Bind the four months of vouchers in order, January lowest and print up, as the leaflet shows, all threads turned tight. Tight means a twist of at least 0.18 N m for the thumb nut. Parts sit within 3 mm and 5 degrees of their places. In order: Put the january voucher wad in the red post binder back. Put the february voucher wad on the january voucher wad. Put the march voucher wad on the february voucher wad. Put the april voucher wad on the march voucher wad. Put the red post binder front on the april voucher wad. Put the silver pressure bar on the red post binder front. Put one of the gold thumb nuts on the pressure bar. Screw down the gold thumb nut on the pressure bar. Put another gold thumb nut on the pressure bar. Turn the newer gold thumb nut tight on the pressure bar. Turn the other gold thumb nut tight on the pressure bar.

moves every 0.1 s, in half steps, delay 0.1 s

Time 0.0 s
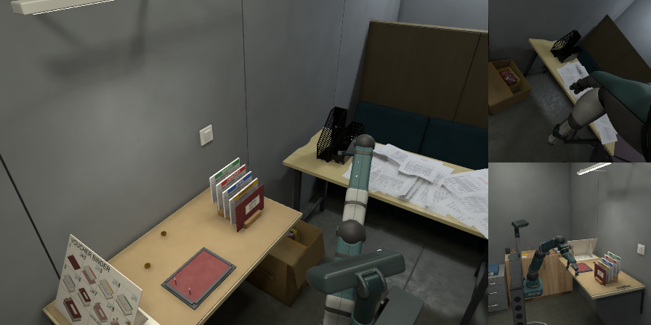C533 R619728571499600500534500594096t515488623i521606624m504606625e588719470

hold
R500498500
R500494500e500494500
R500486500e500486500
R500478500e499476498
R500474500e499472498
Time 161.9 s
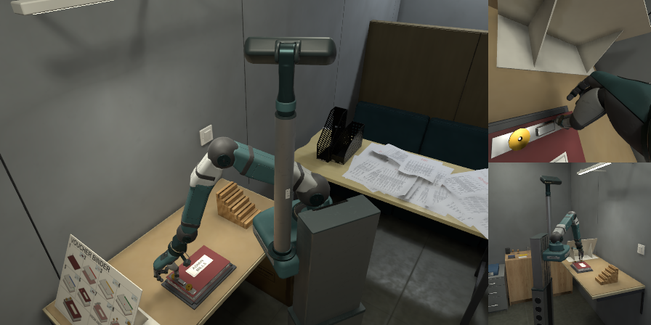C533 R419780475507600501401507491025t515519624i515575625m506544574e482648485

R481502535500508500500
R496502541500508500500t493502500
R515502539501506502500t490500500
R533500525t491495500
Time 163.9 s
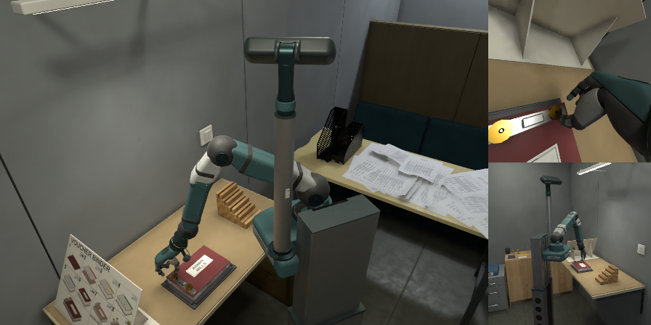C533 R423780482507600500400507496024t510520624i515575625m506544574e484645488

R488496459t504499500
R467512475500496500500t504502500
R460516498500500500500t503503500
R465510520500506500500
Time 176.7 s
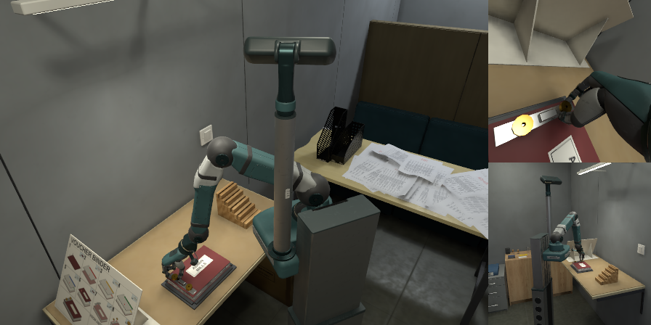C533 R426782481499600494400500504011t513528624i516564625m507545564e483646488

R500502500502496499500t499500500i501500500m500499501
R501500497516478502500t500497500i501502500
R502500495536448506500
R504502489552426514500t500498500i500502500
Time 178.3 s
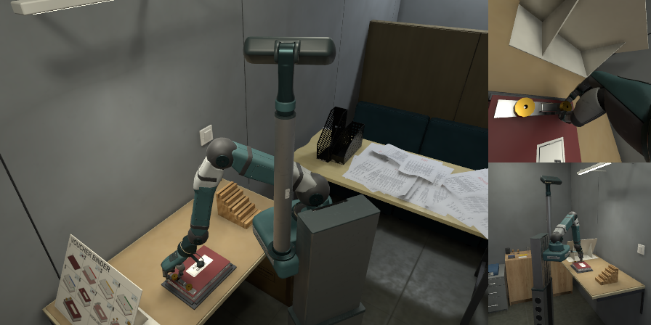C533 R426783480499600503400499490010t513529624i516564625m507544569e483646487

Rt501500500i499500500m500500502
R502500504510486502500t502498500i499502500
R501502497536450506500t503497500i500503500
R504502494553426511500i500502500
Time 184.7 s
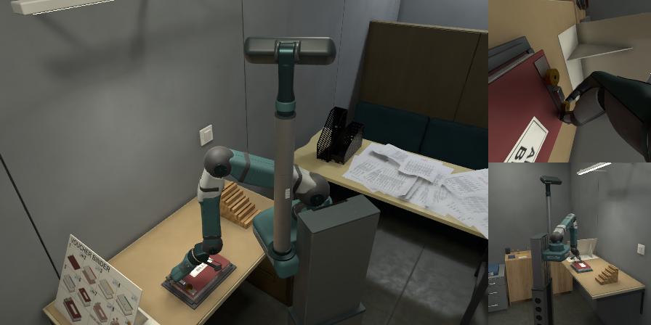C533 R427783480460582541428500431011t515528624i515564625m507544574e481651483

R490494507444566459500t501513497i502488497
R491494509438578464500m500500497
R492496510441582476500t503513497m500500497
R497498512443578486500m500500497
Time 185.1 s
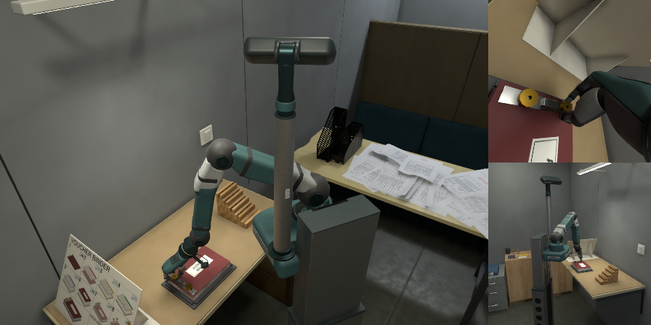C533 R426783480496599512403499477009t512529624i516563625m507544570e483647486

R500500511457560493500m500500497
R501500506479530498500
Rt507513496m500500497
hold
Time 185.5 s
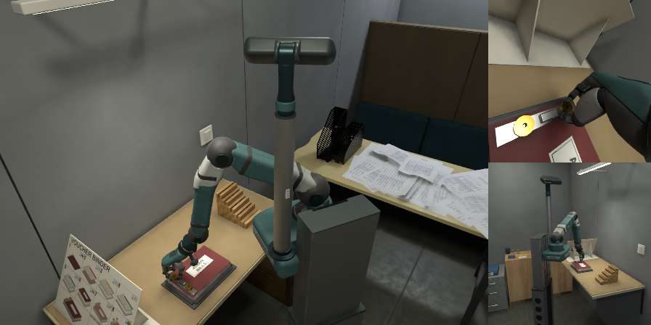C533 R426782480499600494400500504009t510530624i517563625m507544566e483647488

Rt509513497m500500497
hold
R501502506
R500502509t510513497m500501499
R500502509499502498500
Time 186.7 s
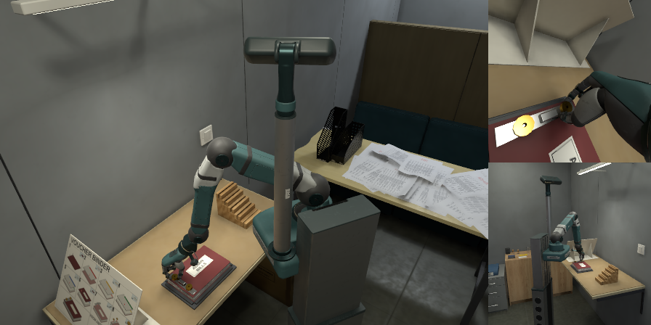C533 R426783481499600494400500504010t510529624i517564626m507545563e483647488

Rt500495500i500504500
Ri500503500
R500500504
Ri500502500
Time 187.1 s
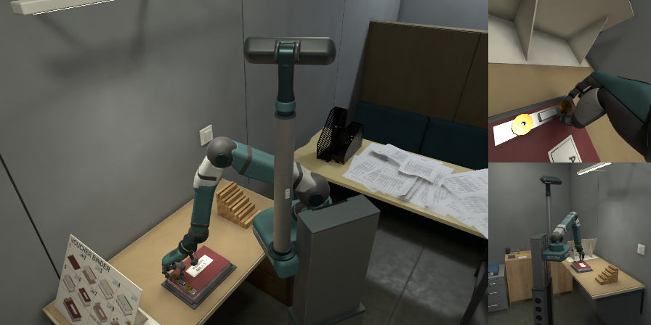C533 R426783481500600494400500504017t510524624i518568626m507545563e483647488

hold
R500500500510486502500
R500498496525466502500
R501500493537448505500
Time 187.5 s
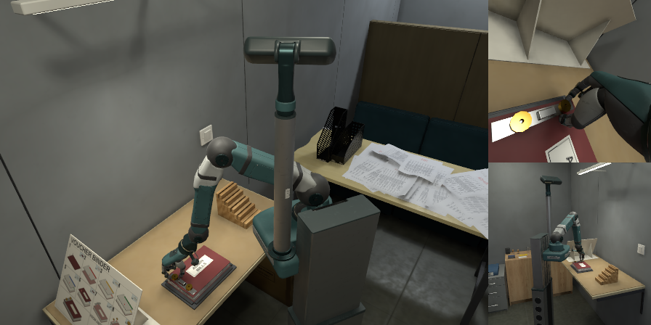C533 R426783482499600502400499493018t510524624i518569626m507545563e483647488

R502500490543438509500t501499500i500499500m500500501
R505502491544436515500t503499500i499500500m500499505
R507502492545438522500t504500501i498500500m500499506
R508502494543444527500m499500506
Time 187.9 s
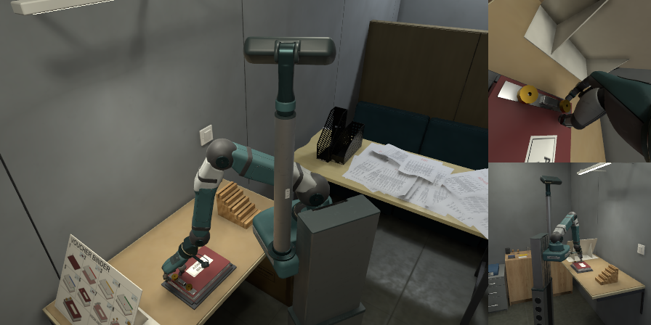C533 R426783481482594530413500450018t513523624i517569626m507544567e483647485

R508504494540452530500t502502500i498498500m499500507
R506504495532464527500t501506500i499495500
R507504497522476521500t501506500i500494500
R504502498512488512500i500494500
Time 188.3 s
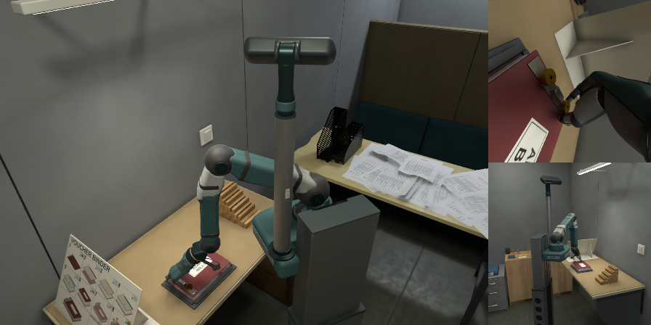C533 R427783480456579543430500428012t515528625i515566626m506544574e481652482

Rt500501499i500497499
R499500503493506494500t501512496i502486495m500500499
R497498503485516485500t503524492i504477491m500500497
R495496504474528477500t503529489i505471488
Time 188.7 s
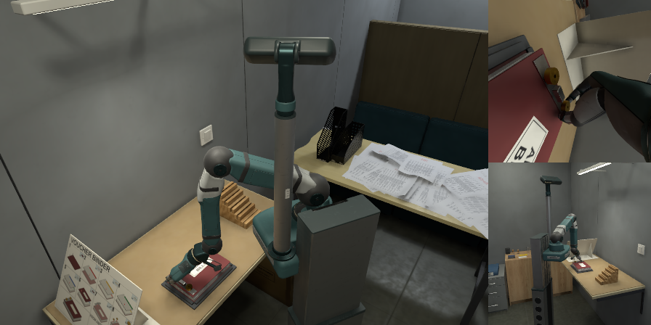C533 R427783481460582541428500431009t515530624i515564625m506544573e481651483

R495496504465540472500i505472488m500500497
R495496504458550470500m500500497
R495496504457556473500t505527489m500500497
R497496508455560478500m500500497
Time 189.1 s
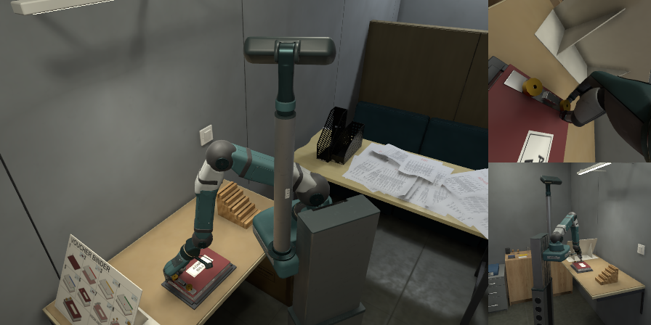C533 R426783481488596525409499458007t511531624i516561625m506544569e483647485

R498498510454564486500
R500500511458560490500t510528489i504475489m500500497
R502502510466548493500t512526491i504478491
R503502507479532496500t506511497i500490497m500500499
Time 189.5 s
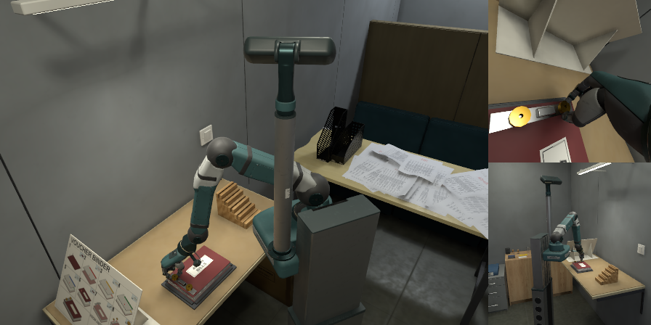C533 R426782482499600498400499498005t508533623i521560625m506544565e483647488

Rt501498501i496501500m500500502
Rt501495501i496503500
Rt502494500i499505500
Rt505492500i498507500m500500502
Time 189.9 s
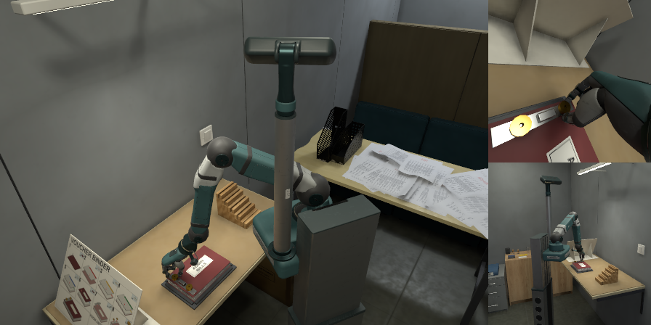C533 R426782481499600494400499504011t507528624i518563625m506544567e483647488

Rt507494500i498509500m500499505
Rt506497501i497509501m500499505
Rt504500501i498508501
R499502498509486500500i498507501m500500502
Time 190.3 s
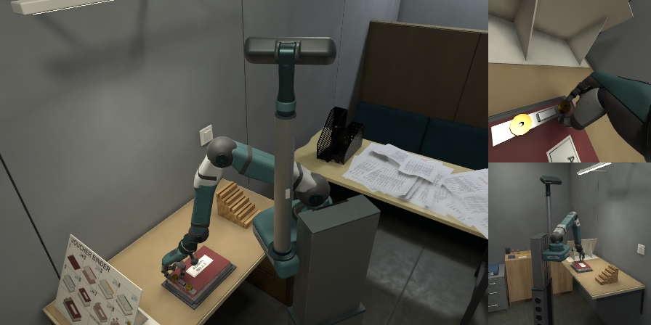C533 R426782481499600494400500504019t514523624i515571625m506543572e483647488

R500502496524466500500
R501502493537448503500m500501501
R502500490543438509500i501496500
R505500491545436517500i501494500m500500501
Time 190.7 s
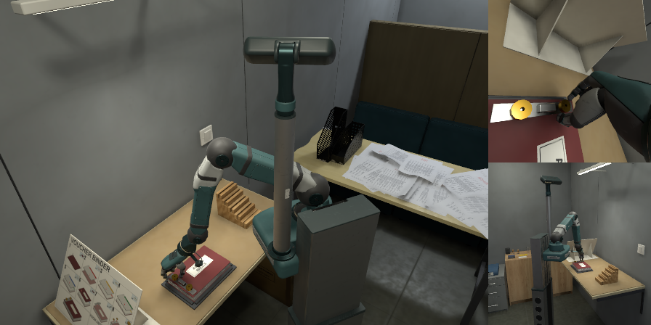C533 R426783481495598517404500471021t515523625i514575625m506544573e483647486

R507502492545438522500
R507504492543444527500
R508506494540452530500t500502500i500497500
R507504497532464527500t500505500i500494500
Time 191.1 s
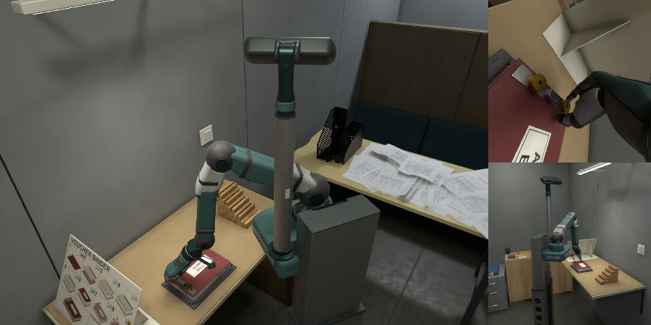C533 R427783481467586539424500435018t515524625i515570626m506543574e482650483

R507502497522476521500t500505500
R504502498512488512500t500505500i500494500
Rt500505500i500494500
R499500503493506494500t500501499i500497499
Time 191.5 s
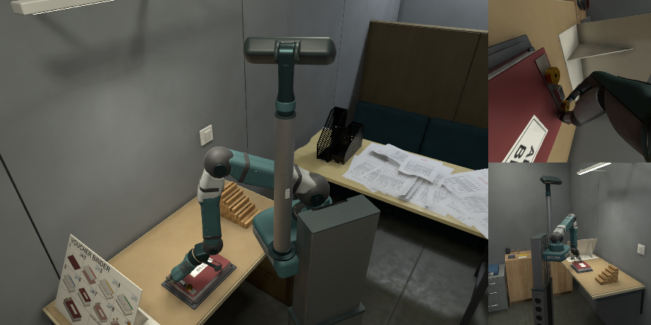C533 R427783480454577543432500427010t515529625i515565626m506543574e480652482

R497498503485516485500t501512496i502487495m500500498
R495498504474528477500t502523492i504477491m500500497
R494496505465540472500t503529489i505471488m500500497
R492496506459550472500t504528489m500500497
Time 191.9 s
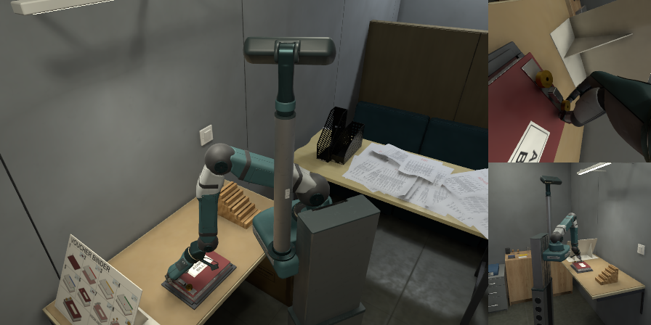C533 R426783480473590535419499441008t513530624i516563625m506543572e482649484

R494496507457556473500m500500497
R498498510455560478500t506529488i503473488m500500497
R498500510456564485500t508529488m500500497
R500500509460558489500
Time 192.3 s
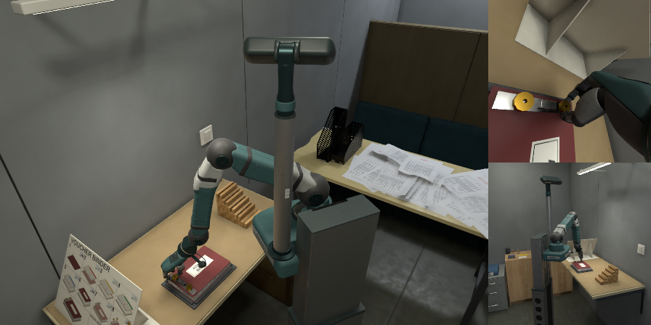C533 R426783481497599510402499481006t508531623i518561625m506543568e483647487

R500500511467548495500t513528489m500500497
R502500510479530498500t516527489m500500497
R501500508491514500500t518527489m500500497
Rt520527489m500501498
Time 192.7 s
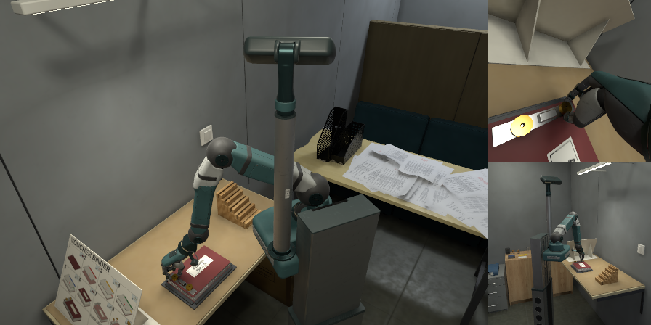C533 R426783481499600493400499504005t504532622i518561625m506544564e483647488

hold
Rt516525491i502475489m500501499
R501500508501500497500t510511497i500489496
Rt501500500i501500500m500499501
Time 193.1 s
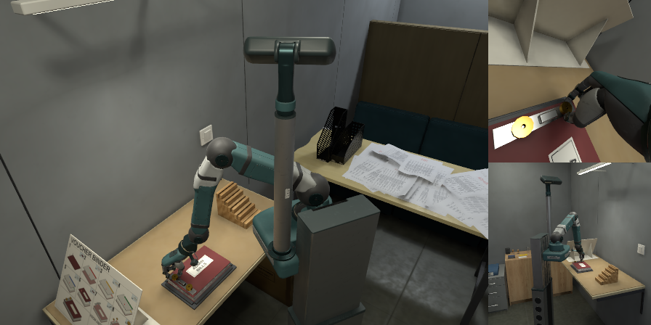C533 R426783480499600493400499504007t502531622i516562625m506545563e483647488

R502498510511486500500t502498500i502503500m500499501
R502498504525466502500t501496500i501505500
R501498497537448505500t505492501i500507500m500500504
R502500495543440509500t507494502i498506500m500500506
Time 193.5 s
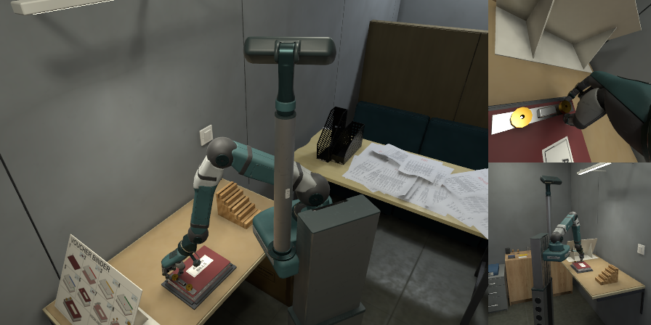C533 R426783481498600509402499482013t505527622i518567625m506544565e483647487

R506502493546436514500t508496502i497502500m500500506
R507502492545438522500t506499501i498500500m500500506
R507502492543444527500
R509504496540452530500t503504500i499499500m500500503
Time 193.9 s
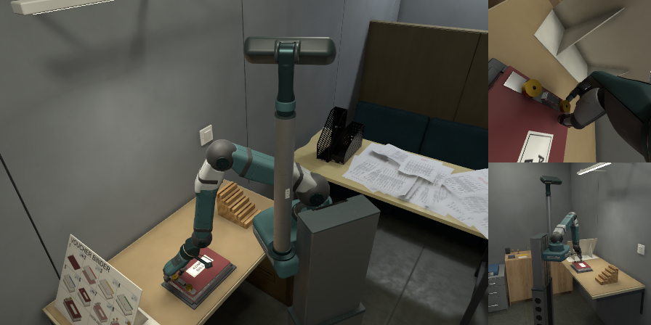C533 R427782481474590535419500442018t513523624i516570625m506543573e482648484

R507504497532464527500t502505500i500496500
R505504498523476522500t501505500
R504504498512488512500t501504500i500495500
Rt500504500i499496500
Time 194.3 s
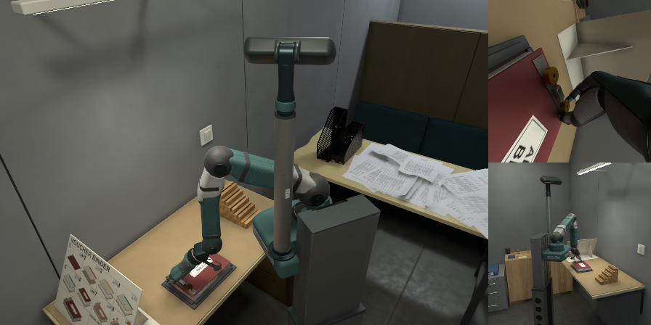C533 R427783480454577543432500427011t515528624i516566625m506543574e480652482

R498498501493506494500t500499500i500495500
R496496502485516485500t501506498i501493498
R494496505474528477500t502518494i503483494m500500497
R494496505465540472500t503528489i504474489
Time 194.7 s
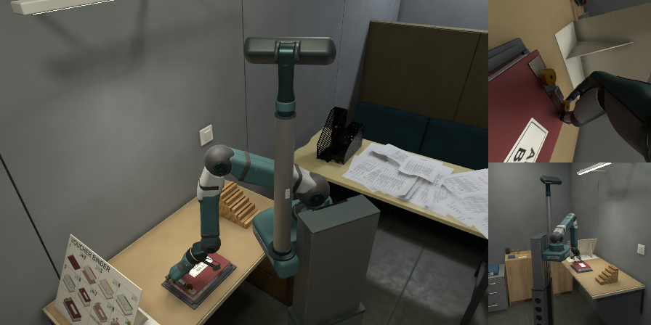C533 R427783480466585539424500435009t515529624i516563625m506543573e481650483

R494496505459550472500t503529489i504474489m500500497
R494496507457556473500t505529489i504474489m500500497
R495498509455560478500m500500497
R496498511456564485500t508529489m500500497
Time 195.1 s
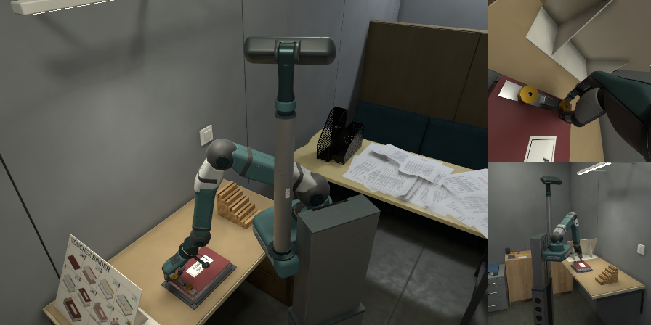C533 R426783480494598518405499469008t512530624i515562625m507544569e483647486

R499498512459558492500i505475489m500500497
R499500512467548495500t508527490i504477491
R500500509479532498500t504513497i502489497m500500499
Rt501500500i500501500m500500502
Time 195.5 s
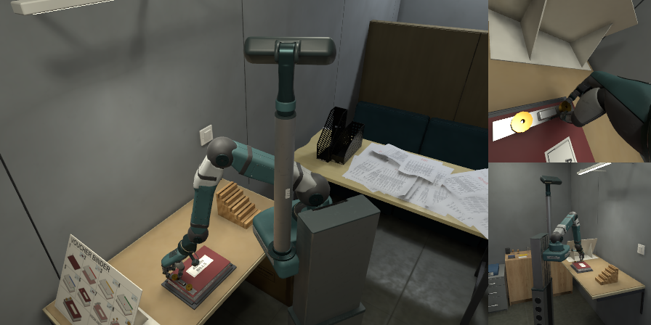C533 R426782481499600495400500503009t511529624i515562625m507544566e483647488

R501502506t501497500i500503500
Rt501496500i500505500
Rt502495500i500506500m500500502
Rt502496500i499507501m500499503
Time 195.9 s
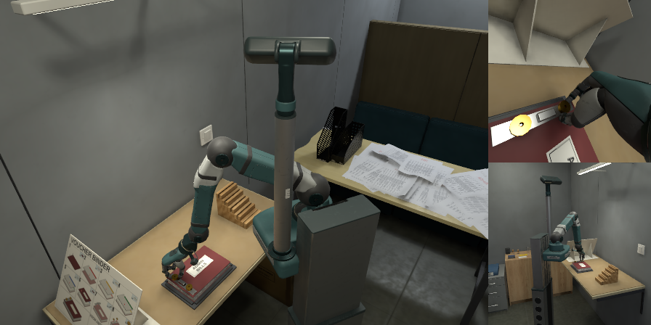C533 R426782481499600494400499504015t512525624i516566624m507544569e483647488

Rt503498500i499507501m500499503
Rt502500500i499507501m500500502
R499502498511486500500m500500502
R500502496524466500500t501501500i500505500m500500502
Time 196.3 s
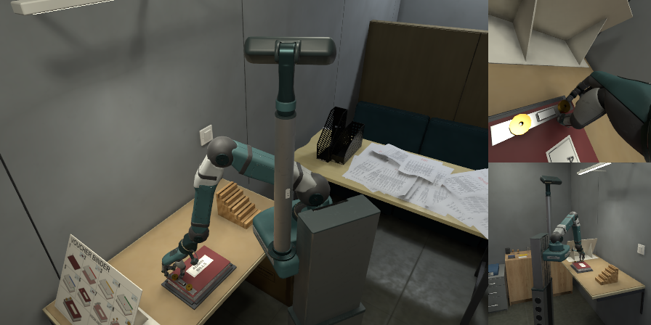C533 R426782482499600496400499501019t514523624i515571625m507543572e483647488

R500502491536448506500
R502500490543438509500i500498500m499501502
R507500490547436516500i500496500
R507500492545438522500i500496500
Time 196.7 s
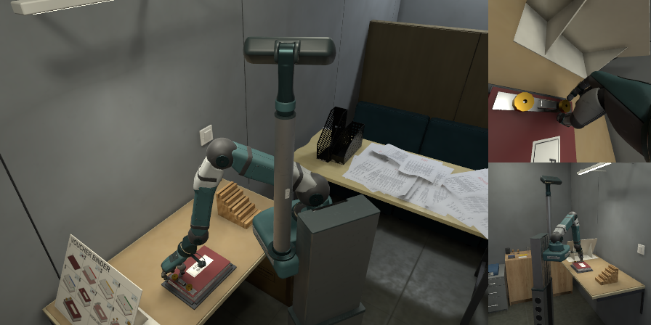C533 R426783481489596524408500460019t515524624i515573625m506543574e483647486

R507504492543444527500
R508504494540452530500t500501500i500498500
R507504497532464527500t500504500i500496500
R505504498522476521500i500496500
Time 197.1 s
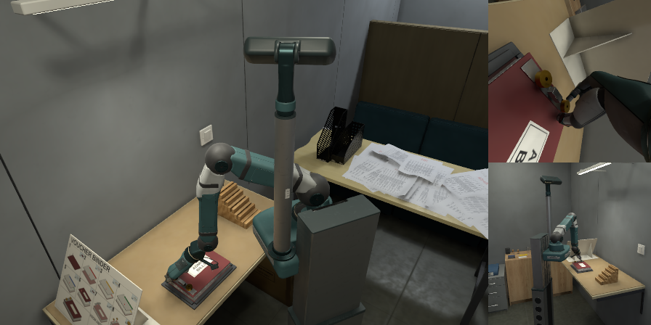C533 R427782480460582541428500431016t515525624i515570625m506543574e481650483

R504504498512488512500t500504500i500495500
Rt500504500i500495500
R498498501493506494500t500504500i500495500
R496496502484516483500t500501499i500498499
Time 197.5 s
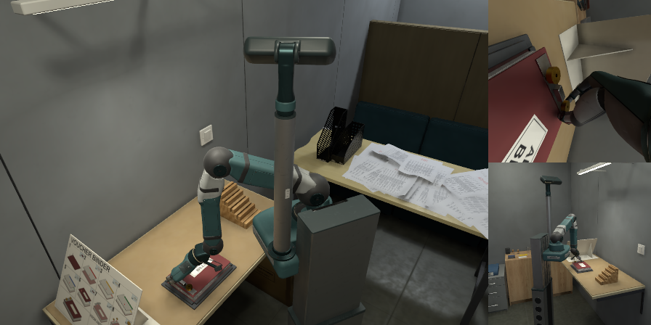C533 R427783480455579543431500428011t515528625i515565626m506544574e480652482

R495496502474528477500t502513496i502487496m500500498
R494496505465540472500t503523492i504477491m500500497
R494496505459550472500t503529489i504473489
R494496507457556473500t505528489m500500497
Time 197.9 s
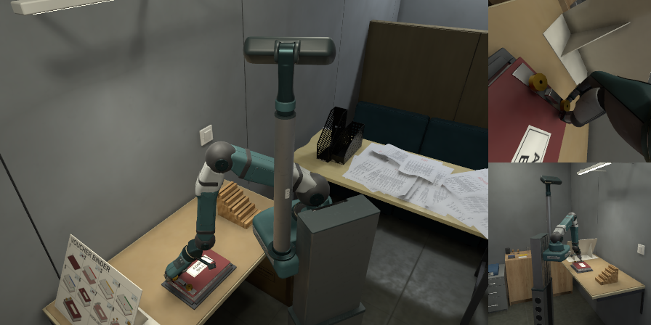C533 R426783481481593530414499449008t513530624i519562625m506544572e482648485

R497498508455560478500t506529489m501500497
R501500506456562485500t508527489m501500497
R502500505460558489500t510527490i496476489m500500497
R502500505467548495500t513526490m500500497
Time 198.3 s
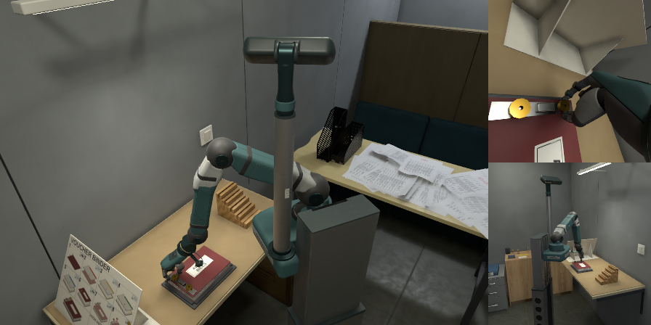C533 R426783482499600503400500490003t507534622i524561625m507544568e483647488

R503498503479530498500t516524490i497475488m500500497
R503498503491514500500t511523491i498476489m500500497
hold
Rm500501498
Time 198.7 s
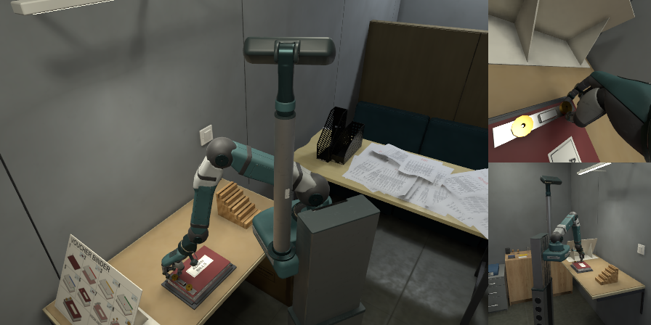C533 R426783481500600493400500504002t502536621i519561625m506544564e483647488

Rt515521493
Rt515517495i501479491m500501500
Rt512504500i499491497m500499505
R502496504511486500500t509492502i496504500m500500506
R501496497525466502500t509489503i495509501m500498508
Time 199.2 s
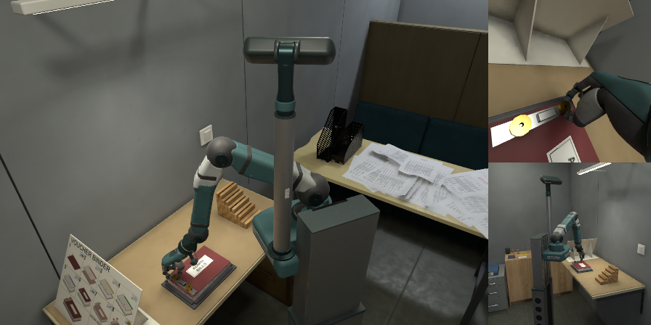C533 R426783481500600496400500501006t504533622i519563625m506544568e483647488

R503498497537448505500t511489502i496508500m500500506
R503500497544438511500t511493501i497506500m500500505
R504502494547436516500t504498501i499501500
R507502492545438522500t500501500
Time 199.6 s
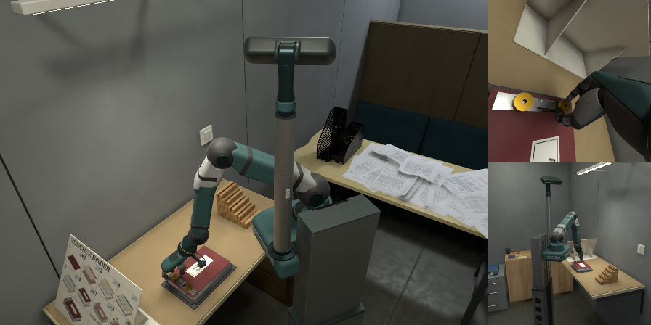C533 R426782481489596524408499460020t517522624i515571625m507544574e483647486

R509502491543444527500i500499500
R511504495540452530500t499504500i500497500
R507504497532464527500t499505500i500495500
R504504498522476521500i500495500
